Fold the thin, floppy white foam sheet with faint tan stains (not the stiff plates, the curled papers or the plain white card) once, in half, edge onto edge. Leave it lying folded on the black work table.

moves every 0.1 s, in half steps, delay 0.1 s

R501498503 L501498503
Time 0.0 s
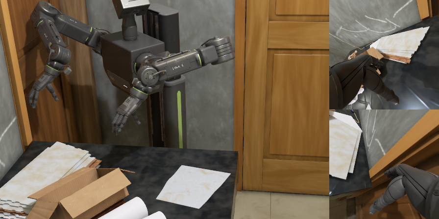C527 R369720725500600500418500443081t513490603i518589604m503590605r489590602l476588586e361652806 L455720666500600500582500557080t513510603i518411604m503410605r489410602l476412586e543666707

R501496503 L501496503
R501490503e500492500 L501490503e500492500
R501480503e500482500 L501480503e498482499
R501470503e500470500 L501468503e499470497
R501458503e499458497 L501458503e499458497
R499448502e499448497 L499448502e499448497
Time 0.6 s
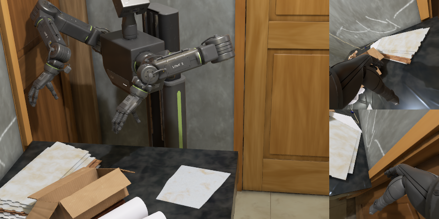C527 R369717725500600500418500443081t513490603i518589604m503590605r489590602l476588586e361649806 L455718666500600500582500557080t513510603i518411604m503410605r489410602l476412586e543664707

R499438502e500442500 L499438502e498442499
R501430503e501440503 L501428503e500442500
R501432503e501440503 L501430503e500442500
R501432503e501440503 L501432503e500442500
R501440503e500442500 L501440503e500442500
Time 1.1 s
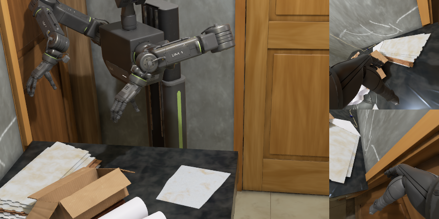C527 R369706725500600500418500443081t513490603i518589604m503590605r489590602l476588586e361638806 L455706666500600500582500557080t513510603i518411604m503410605r489410602l476412586e543653707

R501442503e500442500 L501442503e500442500
R501442503e500442500 L501442503e500444500
R501442503e500444500 L500442504e500444500
R501444503e500446500 L500444504e501446498
R501446503e498446499 L501444503e499446497
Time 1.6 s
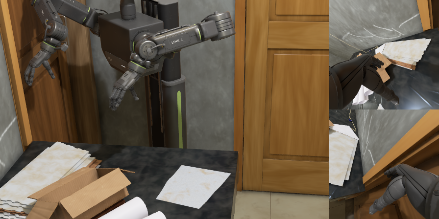C527 R369694725500600500418500443081t513490603i518589604m503590605r489590602l476588586e361627806 L455694666500600500582500557080t513510603i518411604m503410605r489410602l476412586e543642707

R500444504e500444500 L501442503e499444497
R500442504e500444500 L501442503e499442497
R501440503e500442500 L501440503e500442500
R501442503e500444500 L501442503e498442499
R499444502e501444498 L501442503e498444499
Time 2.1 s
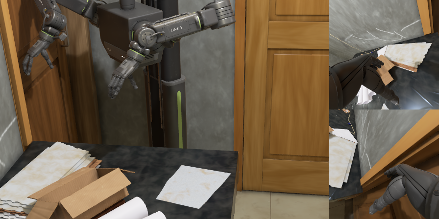C527 R369683725500600500418500443081t513490603i518589604m503590605r489590602l476588586e361616807 L455683666500600500582500557080t513510603i518411604m503410605r489410602l476412586e543631707

R499446502e501446498 L501444503e499446497
R501444503e500444500 L501442503e501446498
R501442503e500444500 L500442504e499444497
R500440504e500444500 L500440504e499442497
R500440504e500444500 L500442504e499442497
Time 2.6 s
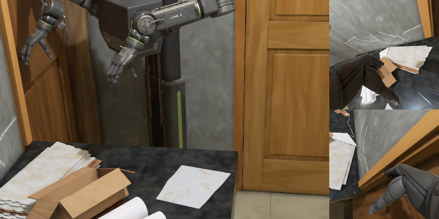C527 R369672725500600500418500443081t513490603i518589604m503590605r489590602l476588586e361605806 L455672666500600500582500557080t513510603i518411604m503410605r489410602l476412586e543620707

R500442504e498444499 L501444503e499442497
R501440503e501442498 L501440503e499442497
R501442503e501442498 L501440503e498442499
R501442503e501444498 L501440503e500444500
R501444503e501446498 L501444503e498444499
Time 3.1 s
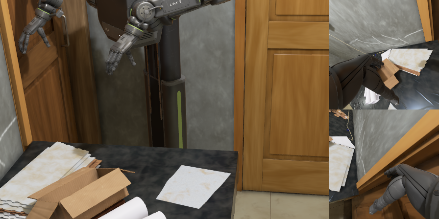C527 R368661725500600500418500443081t513490603i518589604m503590605r489590602l476588586e361594807 L455661666500600500582500557080t513510603i518411604m503410605r489410602l476412586e543609707

R501446503e499446497 L501446503e499446497
R501450503e499446497 L500450504e499444497
R501458503e498450495 L500456504e499446497
R500468504e497462496 L500468504e499458497
R500478504e499476497 L501478503e499474497
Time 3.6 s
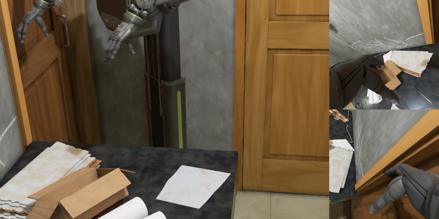C527 R369651725500600500418500443081t513490603i518589604m503590605r489590602l476588586e361583806 L455651666500600500582500557080t513510603i518411604m503410605r489410602l476412586e543598707

hold
hold
hold
R501498503
hold
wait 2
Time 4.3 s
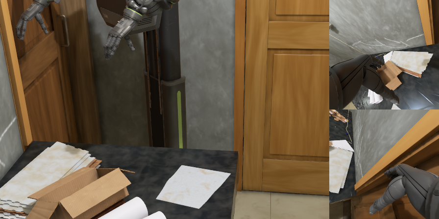C527 R369649725500600500418500443081t513490603i518589604m503590605r489590602l476588586e361580806 L455649666500600500582500557080t513510603i518411604m503410605r489410602l476412586e543595707

Li499500500m500507500r500502500
Li497500500m500525495r500521501l501508504
Li496500500m501545478r501546487l503534504
Li496500500m502544461r502551465l506553486
Lm501527463r502535454l505545465
Lm500509481r501513466l503523463
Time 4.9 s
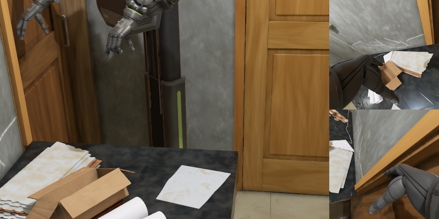C527 R369649725500600500418500443081t513490603i518589604m503590605r489590602l476588586e361580806 L455649666500600500582500557061t513510603i513412604m505461571r491465572l482464575e543595707

Lm500502494r501502488l500503477
Lm500501497r500500498l500499491
Lr500500498
L497500496r500499497l501500498
L493502483496500503500r500500498e489496486
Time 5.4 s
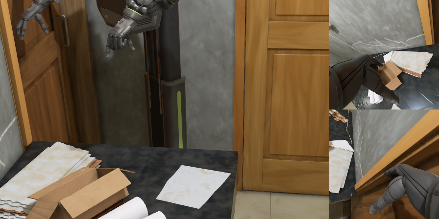C527 R369649725500600500418500443081t513490603i518589604m503590605r489590602l476588586e361580806 L455649666500600500582500557060t513511603i513412604m505464563r492467557l482467551e543595707

L484508461496498505500l500500499e480492472
L475516434493496505500e468488455
L467530408491496509500e456490440
L464546387488496510500e445496426
L465568371488496512500e436508417
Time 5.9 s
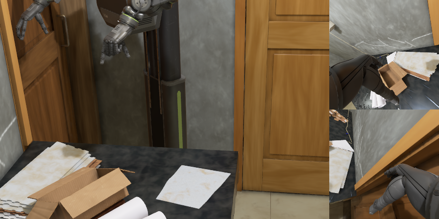C527 R369649725500600500418500443081t513490603i518589604m503590605r489590602l476588586e361580806 L450653652496600496581505558060t513511603i513412604m505464563r492467556l482467550e537593698

L470594361486496511500e431522410
L486624357484496510500e427538408
L506652360483498507500e429560409
L535680375485500504500e438578418
L567700395487502498500e448596430
